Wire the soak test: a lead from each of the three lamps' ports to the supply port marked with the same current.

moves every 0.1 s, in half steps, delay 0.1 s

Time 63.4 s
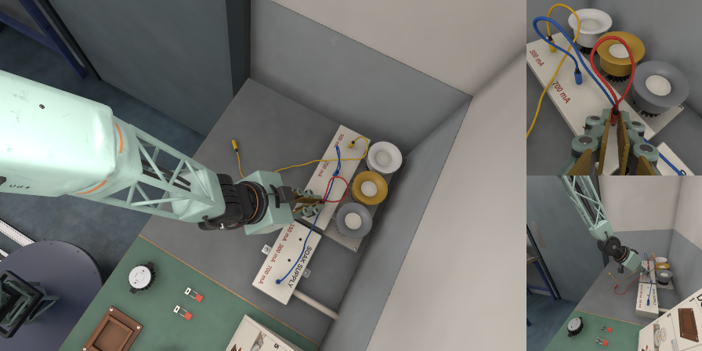C571 R538719307568571518525500403011e429552282

R498516501
R500520500
R500524500
R500530500
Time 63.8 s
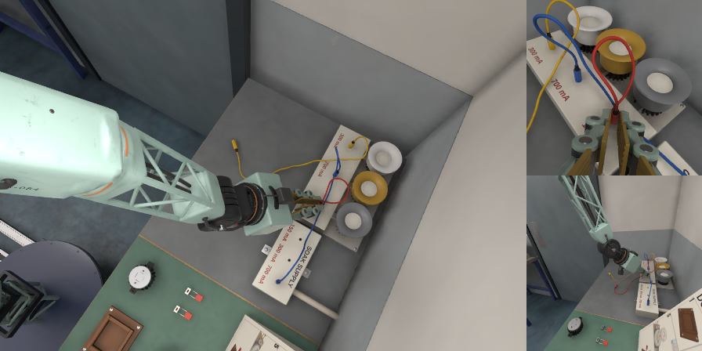C571 R538721307569570518525500403011e431554282

R498528501
R498520501
R500512500
R500506500
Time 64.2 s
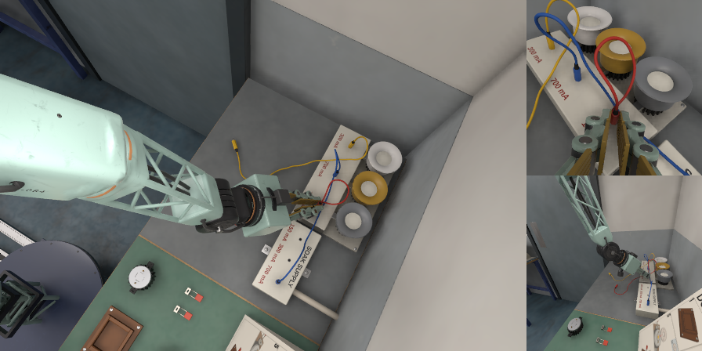C571 R538721307569571518525500403011e431555282

R498502501
R498498501
hold
hold
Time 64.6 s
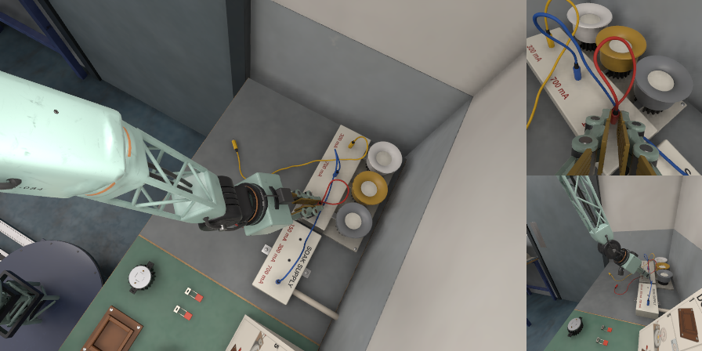C571 R538721307568571518525500403011e431554282

R500498500502500499513
hold
hold
hold
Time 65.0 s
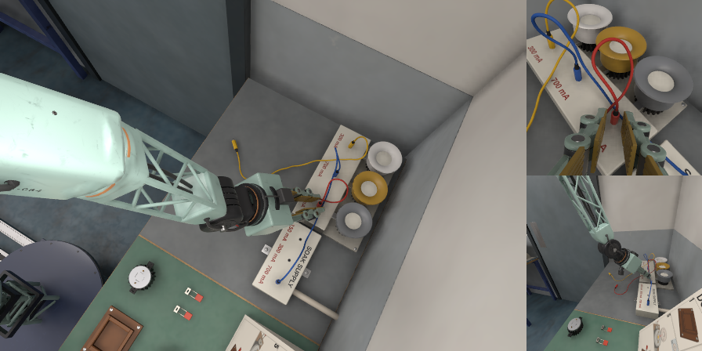C571 R538721307568571518525500403024e430554282

R497500499
R495498499
R492492498
R486488497
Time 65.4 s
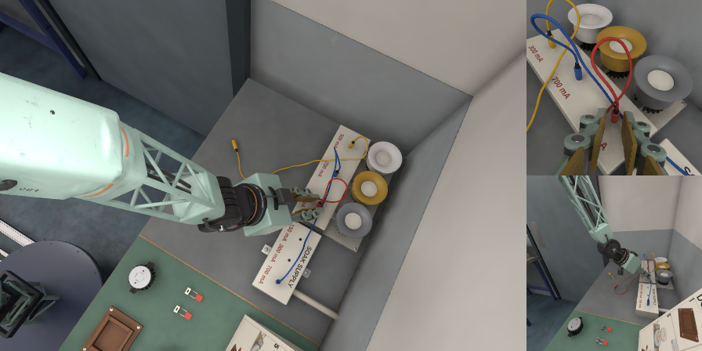C571 R536720307568571518525500403024e430553282

R481484495499502503500
R478482495501508506500
R477480497503516510500
R477482497507524515500
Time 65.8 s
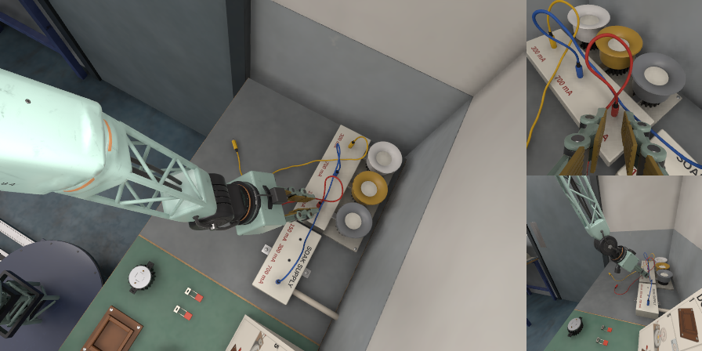C571 R532716306567573515519503402024e426548282

R476482498510528517520
R475480497513530518500
R475482497513530518500
R476480498514530519500
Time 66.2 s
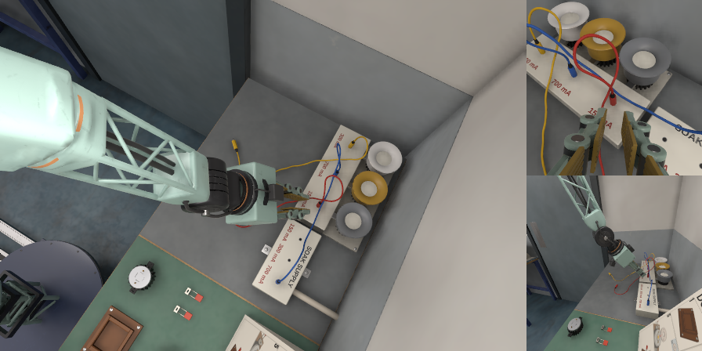C571 R526712305560580509497514401034e421541285

R476482498516530518500
R475484497518528517500
R475484497519526516500
R474486495519526516500
